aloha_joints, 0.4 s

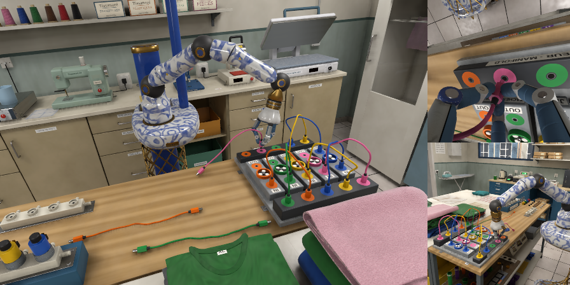R joints -47 53 14 69 -26 74 20, 422 395 86, 8 -32 -95, 70 70 -17, 10, tips 0 -14 145, 10 6 143, -12 6 144. Torso joints 585. Base. Camera 1274 -20 612, -85 21 -48, 27 96 -7
[-0.814, 0.930, 0.238, 1.198, -0.453, 1.293, 0.353, 0.07, 0.000, -0.014, 0.145, 0.010, 0.006, 0.143, -0.012, 0.006, 0.144, 0.585, 0.000, 0.000, 0.000]

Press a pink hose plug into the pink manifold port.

[-0.809, 0.945, 0.238, 1.202, -0.452, 1.270, 0.353, 0.08, -0.002, 0.011, 0.129, -0.007, -0.008, 0.130, 0.012, -0.015, 0.123, 0.585, 0.000, 0.000, 0.000]
